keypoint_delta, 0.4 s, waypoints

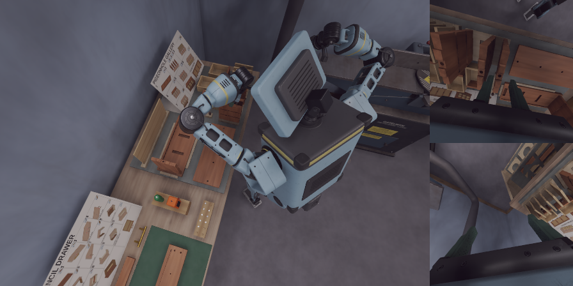R 449 868 871, -23 91 35, -84 -1 -54, 110. L 63 940 624, -19 98 5, -28 0 -96, 34. Base. Camera 1182, -3 92 38, 100 3 0

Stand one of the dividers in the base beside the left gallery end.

R500500500 L506500505499500501500500501 B500500500
